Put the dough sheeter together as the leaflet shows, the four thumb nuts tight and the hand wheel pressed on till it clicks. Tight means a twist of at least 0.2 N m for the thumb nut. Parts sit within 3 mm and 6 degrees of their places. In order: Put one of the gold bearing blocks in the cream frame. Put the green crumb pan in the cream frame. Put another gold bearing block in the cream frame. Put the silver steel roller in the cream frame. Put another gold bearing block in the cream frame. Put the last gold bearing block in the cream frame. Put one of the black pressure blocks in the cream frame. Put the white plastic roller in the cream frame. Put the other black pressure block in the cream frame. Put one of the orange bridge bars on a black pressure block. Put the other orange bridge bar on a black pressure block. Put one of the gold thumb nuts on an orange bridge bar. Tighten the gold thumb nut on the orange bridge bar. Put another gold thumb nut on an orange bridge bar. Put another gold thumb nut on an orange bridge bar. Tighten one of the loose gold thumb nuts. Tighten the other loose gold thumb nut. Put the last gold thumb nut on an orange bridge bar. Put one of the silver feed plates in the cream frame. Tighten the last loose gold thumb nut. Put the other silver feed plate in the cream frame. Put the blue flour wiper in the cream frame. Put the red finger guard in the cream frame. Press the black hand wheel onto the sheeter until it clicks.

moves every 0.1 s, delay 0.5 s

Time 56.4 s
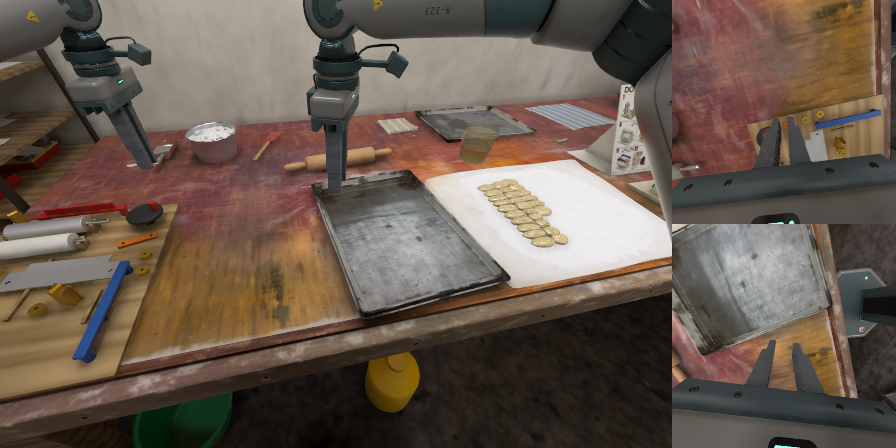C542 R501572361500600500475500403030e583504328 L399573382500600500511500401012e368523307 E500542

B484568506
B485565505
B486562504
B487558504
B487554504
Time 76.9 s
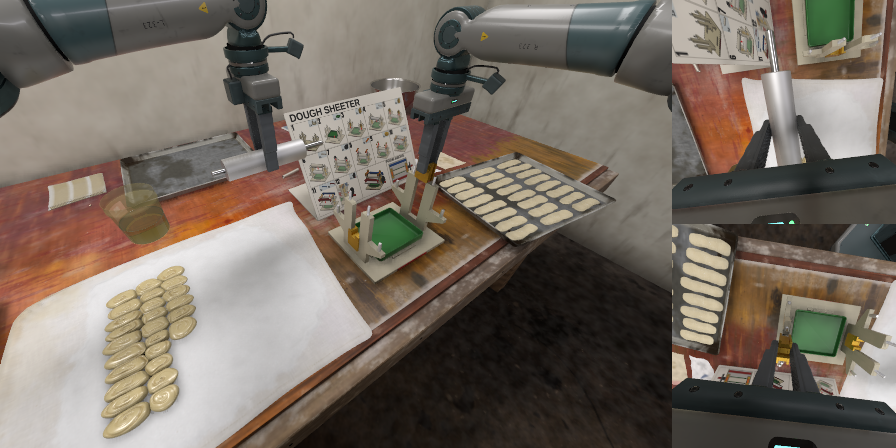C542 R554583393500600500417500445021e605515324 L463572380500600500557500418043e398514327 E500542

hold
hold
hold
R499498499
R499499499
R499501498
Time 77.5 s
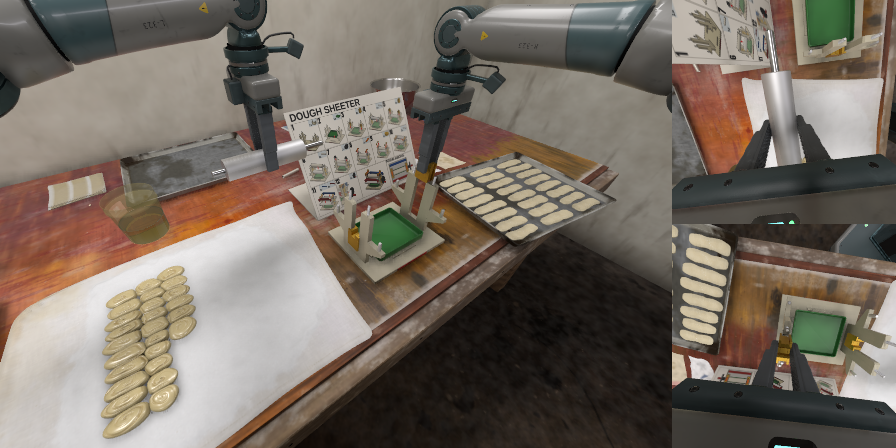C542 R554583393500600500417500445021e604515323 L463572380500600500557500418043e398514326 E500542

R499503498
R500503498
hold
hold
hold
hold
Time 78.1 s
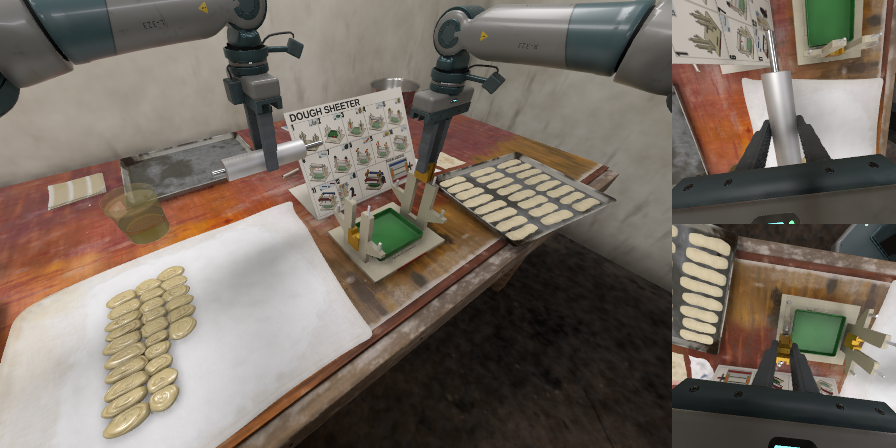C542 R554583393500600500417500445021e604515323 L463572380500600500557500418043e398514326 E500542

R499509498
R499521498e499509504
R500536499
R500543499
R500547499
R500548499501500500500
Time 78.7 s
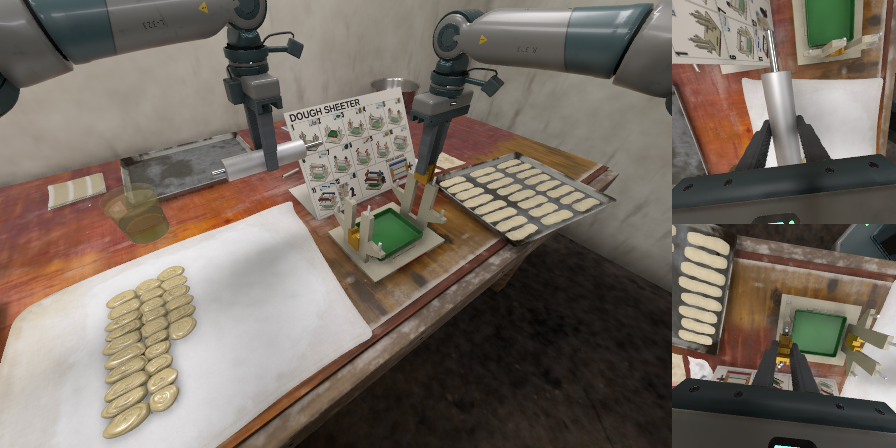C542 R554584393500600500417500445021e605515324 L463572380500600500557500418043e398514326 E500542

R500543499
R500536499
R499525498
R499516499
R499508498
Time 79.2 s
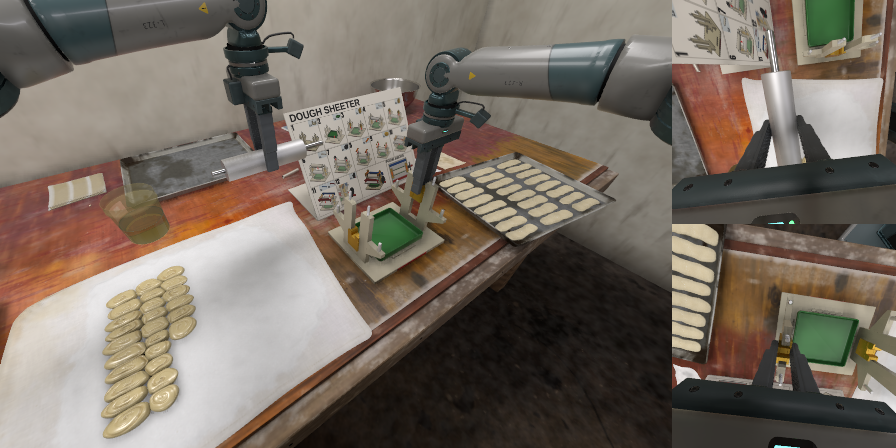C542 R554600393500600500417500445021e606521325 L463572380500600500557500418043e398514326 E500542

hold
hold
R500498499
hold
hold
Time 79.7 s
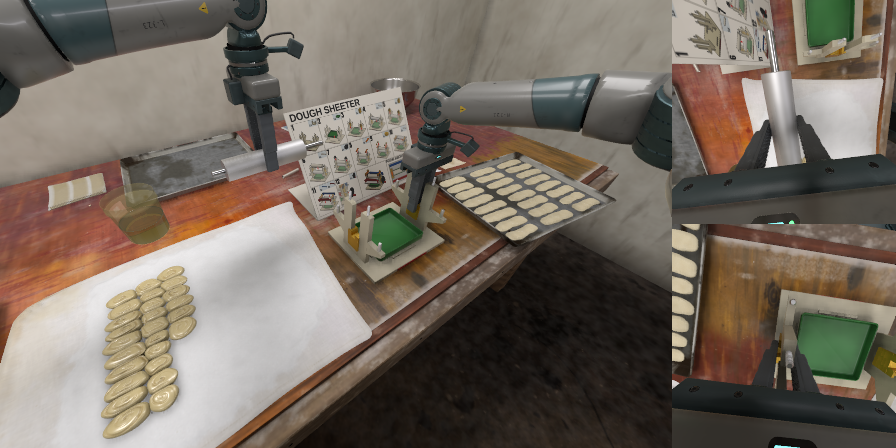C542 R554613393500600500417500445021e607528327 L463572380500600500557500418043e398514326 E500542

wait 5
R500498498500500500514
R500499499500500500509
R500501499
hold
hold
hold
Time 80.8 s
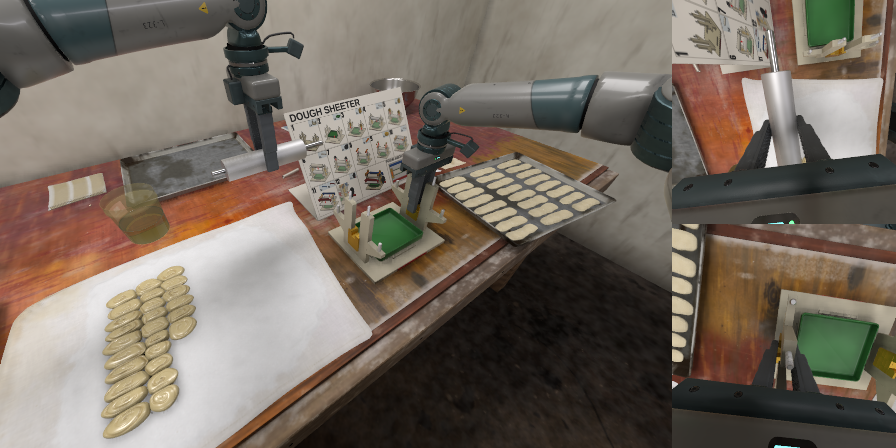C542 R554614393500600500417500445022e607529327 L463572380500600500557500418043e398514326 E500542

hold
R500494498 L508496498
R500486498 L520496498
R500471498 L539497498
R501454498 L557497498
R501439499 L571497498500501500500
R501430499 L578497498
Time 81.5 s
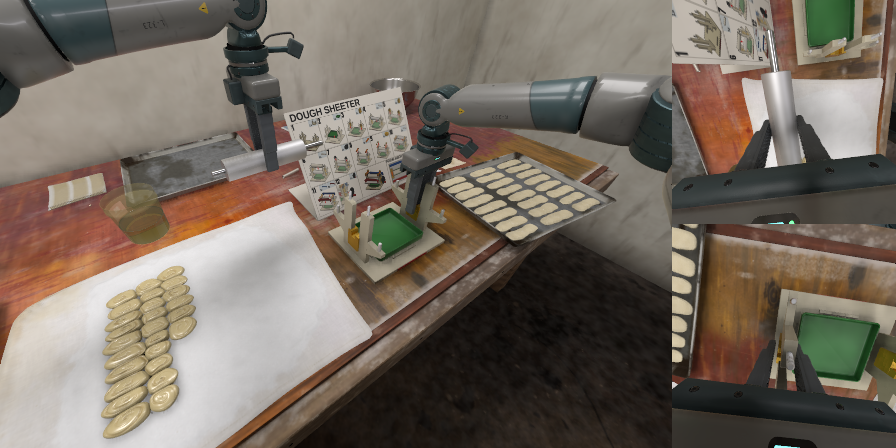C542 R554614393500600500417500445030e607529327 L463572380500600500557500418043e398514326 E500542

R505429497500501500500 L580498497
R513431495e499471488 L580498497501501499500
R530445491500503500500e512477483 L580498497
R550464487500505500500e527487478 L580497498501501499500
R566481483500506500500e540498473 L577501498
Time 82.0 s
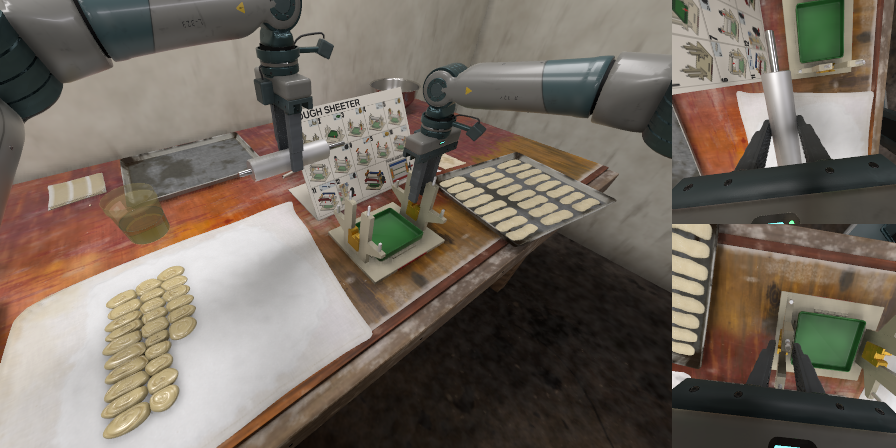C542 R554602393500600500417500445030e607523326 L479573380499600500557500418043e411513331 E500542

R575491481500507500500e545504471 L573509498
R577493481500507500500e544506470 L557524498
R576494480500507500500e541508471 L534541498
R574493481499507500500e537509470 L513554499
R573494481499507499500e533509472 L501561499
